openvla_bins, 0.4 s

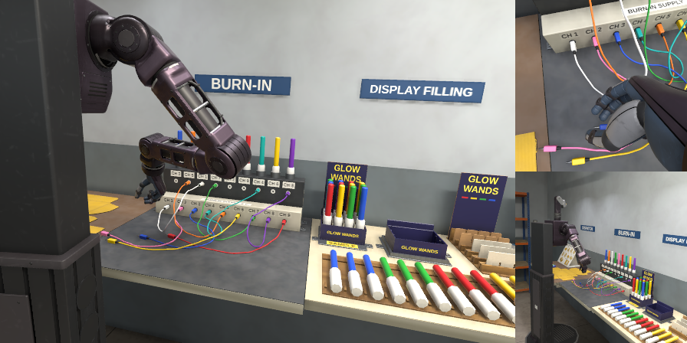R -367 83 910, -71 68 17, 58 44 68, 20, tips 12 23 104, 20 55 105, 5 55 106, -8 34 56, -18 32 50. Base. Camera 421, 5 -98 -20

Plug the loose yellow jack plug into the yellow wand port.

88 124 98 184 69 70 62 128 128 128 128 128 128 128 128 128 128 128 128 128 128 128 128 128 128
